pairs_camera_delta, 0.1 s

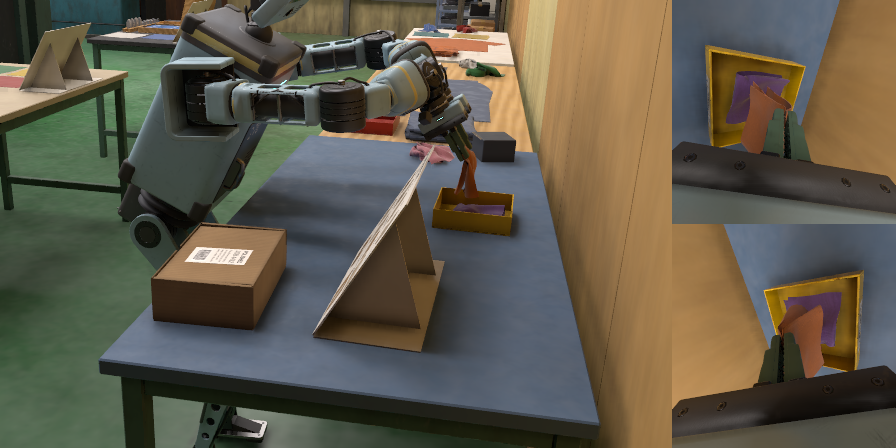R 308 -168 1905, 51 84 16, -83 44 35, 3. L 331 -198 1995, 51 84 17, 83 -43 -36, 4. Base. Camera 662, 3 -94 -34

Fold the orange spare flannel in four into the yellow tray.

R: position x=+30 y=+2 z=-6 rotation rx=-1.0 ry=+1.5 rz=-5.7 grip=-3 | L: position x=+30 y=+3 z=-8 rotation rx=-1.5 ry=+1.9 rz=-5.5 grip=+1
